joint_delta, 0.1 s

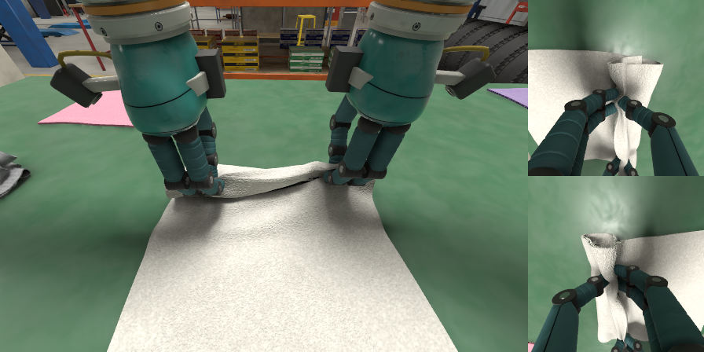R joints 116 46 -120 119 -92 44 91, 382 -95 870, 8 5 -100, -100 -2 -8, 1, tips 0 -15 145, 12 4 146, -12 4 147. L joints 96 48 -94 120 -101 66 94, 366 67 871, 8 -6 -99, 100 -1 8, 0, tips 0 11 146, 12 -4 147, -12 -4 147. Torso joints 479. Base. Head 0 43. Camera 191 0 1038, 73 0 -68, 0 -100 0

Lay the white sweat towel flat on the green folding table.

R509509504480554502445499t500524488i500483491m500480490 L507508513480536501464500t500476487i500519490m500518490 B500500500
